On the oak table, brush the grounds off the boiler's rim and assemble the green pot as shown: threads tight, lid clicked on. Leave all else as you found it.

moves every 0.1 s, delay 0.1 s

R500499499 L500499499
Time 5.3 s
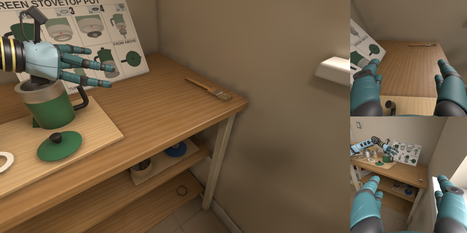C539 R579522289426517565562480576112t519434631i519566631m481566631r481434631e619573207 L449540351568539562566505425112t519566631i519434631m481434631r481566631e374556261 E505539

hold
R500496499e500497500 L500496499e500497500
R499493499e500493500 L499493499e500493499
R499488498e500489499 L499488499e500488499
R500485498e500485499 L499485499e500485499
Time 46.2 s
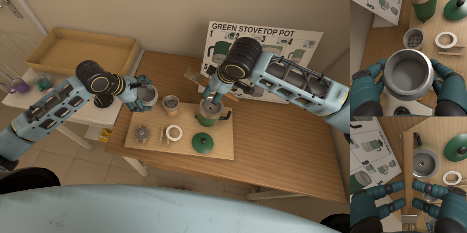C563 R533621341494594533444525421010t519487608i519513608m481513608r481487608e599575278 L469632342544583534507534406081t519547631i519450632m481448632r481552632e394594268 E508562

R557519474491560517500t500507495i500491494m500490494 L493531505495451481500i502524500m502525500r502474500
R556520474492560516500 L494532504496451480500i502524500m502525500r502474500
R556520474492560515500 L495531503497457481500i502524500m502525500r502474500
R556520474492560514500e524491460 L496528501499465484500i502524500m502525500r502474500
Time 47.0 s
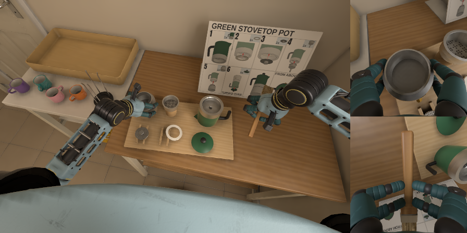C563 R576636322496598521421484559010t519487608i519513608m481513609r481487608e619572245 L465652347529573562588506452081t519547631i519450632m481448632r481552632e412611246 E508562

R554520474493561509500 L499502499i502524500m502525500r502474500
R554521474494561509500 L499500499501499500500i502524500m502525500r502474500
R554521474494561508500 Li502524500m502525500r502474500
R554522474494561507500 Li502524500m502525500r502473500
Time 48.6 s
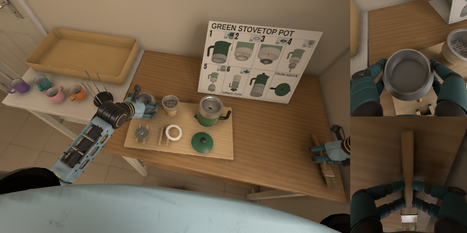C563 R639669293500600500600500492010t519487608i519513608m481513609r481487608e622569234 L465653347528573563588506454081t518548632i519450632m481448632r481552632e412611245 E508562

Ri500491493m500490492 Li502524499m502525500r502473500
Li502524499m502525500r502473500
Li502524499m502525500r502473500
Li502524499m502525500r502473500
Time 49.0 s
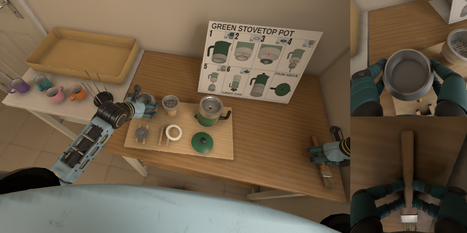C563 R639670293500600500600500491010t519487608i519513608m481513608r481487608e622569234 L465653347528573563588506454081t518548632i519450632m481448632r481552632e413611245 E508562

Li502524499m502525500r502473500
Li502524499m502525500r502473500
Li502524499m502525500r502473500
R499499500 L498499499i502524499m502525500r502473500
R498499500 L497499499i502524499m502525500r502473500
Li502524499m502525500r502473500
Li502524499m502525500r502474500
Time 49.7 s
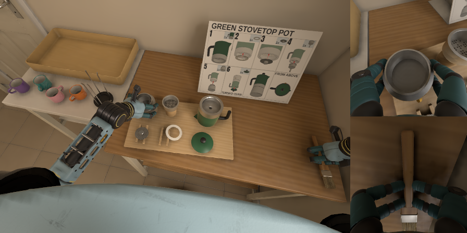C563 R639670293500600500600500492010t519487608i519513608m481513608r481487608e622569234 L465653347528573563588506454081t518548632i519450632m481448632r481552632e412611245 E508562

Li502524499m502525500r502473500
Li502523499m502525500r502473500
Li502523499m502525500r502473500
Rt500504498i500495497m500494496r500505498 L499500499t500493501i501513501m501514501r501485501
Rt500501500i500499500m500499500r500501500 Lt500499500i500501500m500501500r500499500
Rt500498500i500502500m500502500r500498500 Lt500502500i500498500m500498500r500502500
Rt500496500i500504500m500504500r500496500 Lt500504500i500496500m500496500r500504500
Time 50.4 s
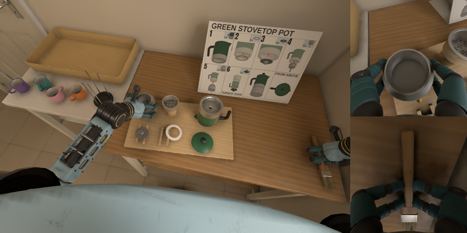C562 R639670293500600500600500492011t519486609i519514608m481514609r481486609e622569234 L465653347528572563588506454083t518548632i519449632m481447631r481553631e412611245 E508562

Rt500491499i500509499m500509499r500491499 Lt500511500i500491500m500491500r500509500
Rt500490500i500510500m500510499r500490500 Lt500515500i500485500m500488500r500512500
Rt500494500i500507500m500507500r500493500 Lt500513500i500489500m500491500r500509500
Rt500498501i500503501m500503501
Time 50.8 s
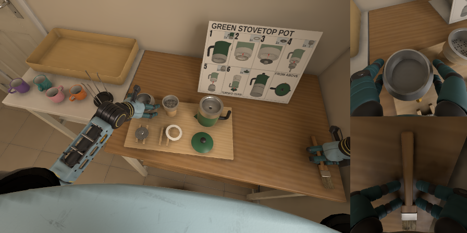C562 R639670293500600500600500492027t519478608i519521608m481522609r481479608e622569234 L465653347528572563588506454103t518559632i519440632m481439632r481561631e412611245 E508562

hold
Lt500500499
Rm500499500
hold
hold
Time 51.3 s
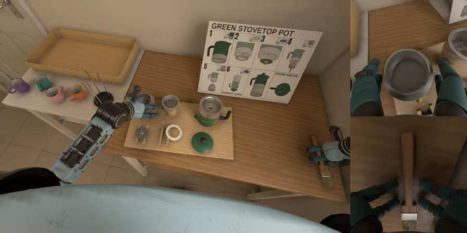C562 R639670293500600500600500492032t519476609i519524609m481525610r481476609e622569234 L465653347528573563588506454112t518566631i519434631m481434631r481566631e412611245 E508562

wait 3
R499495499 L498496498
R498491500 L497492495
R496484501 L495484491
R491480505501499501500 L494478486
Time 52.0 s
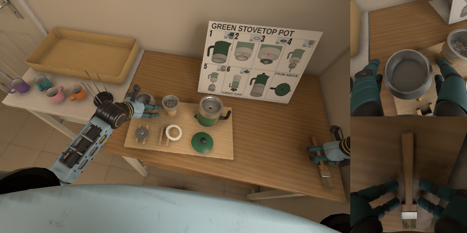C563 R639669293500600500600500492032t519476609i519524609m481524609r481476609e622568234 L465652347528572563588506454112t518566631i519434631m481434631r481566631e412611245 E508562

R479480513503496501500 L494471483499502500500
R465484523506494502500 L497467480499505501500t500494501i500506500m500506500r500494500
R450489533508491502500 L506466477498512502500t500487501i500512500m500512500r500488500
R438492540511490503500 L518469473496520503500t500488500
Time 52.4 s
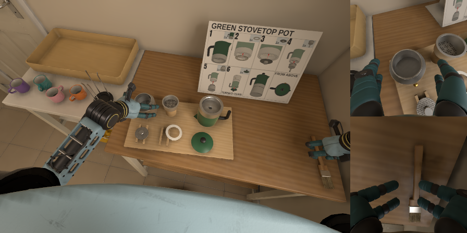C562 R633662298499600503600501496032t519476609i519524609m481524609r481476609e623565233 L463642341529573562587506452112t518564631i519435632m481435632r481565632e408609242 E508562

R431491544513489503500 L533476469495529504500t500492499i500510499m500510499r500490499
R429487544514489503500 L546487467495536504500t500498500i500504501m500505501r500495501
R429481542516490503500 L554501466496540503500t500499500i500502500m500502500r500497500
R430476541517491503500 L556514468497541501500t500495501i500506501m500506501r500494501
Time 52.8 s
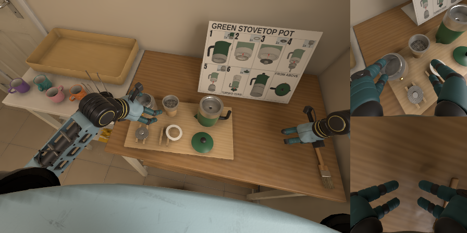C562 R607658315494598519599504511032t519476609i519524609m481524609r481476609e621571237 L476634329544578545564507424089t518552631i519447632m481448632r481552632e402606250 E508562

R431469538518492504500 L550525473498539500500t500488500i500516500m500516500r500484500
R433462536519493504500 L540531479498536498500t500499500i500501500m500501500r500498500
R439454533521496504500e497505509 L527529486499528497500t500504499i500496499m500496499r500504499
R446446530523499503500 L516523491500519497500
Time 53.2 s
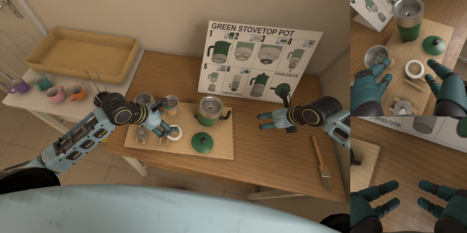C563 R586649328489593536598504520032t519476609i519524609m481524609r481476609e619575240 L492641321557579522528506404072t518545632i519457632m481457632r481543632e404606257 E508562

R457437525525503503500 L507514495500511498500r500505499
R469431521526507503500
R484428515526510502500
R494432511525512502500
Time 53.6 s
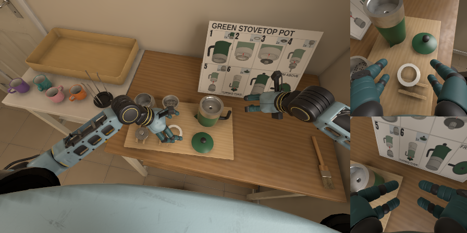C563 R569624339488575565599501517032t519476609i519524609m481524609r481476609e619574241 L496647318562578511511505401085t518551631i519449631m481450631r481550631e406607260 E508562

R501445506520511502500
R503461503514509501500
R503479501508505500500
hold
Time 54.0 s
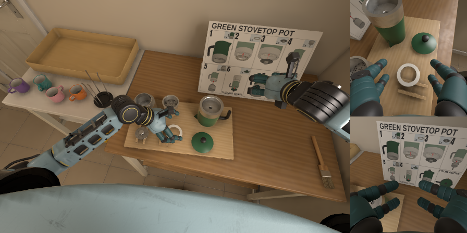C562 R569607342495560580600501506032t519476609i519524609m481524609r481476609e620573239 L496647318562578511511505401085t518551631i519449631m481449631r481551631e406607260 E508562

hold
R500499499
hold
Lt500499500r500499500
L501502500t500495501i500506501m500506501r500493501
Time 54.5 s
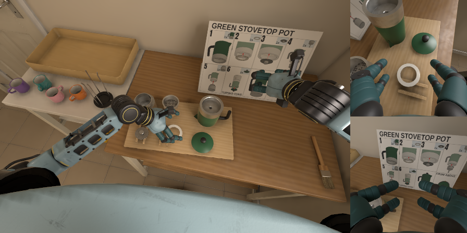C563 R569604342497557582600500504032t519476609i519524609m481524609r481476609e620573239 L496647318562578511511505401085t518551631i519449631m481449631r481551631e406607260 E508562

L502505500t500499500i500499500m500499500r500499500
L503510501i500500499m500500499
L504514501500499500500i500499499m500499499
L504517501
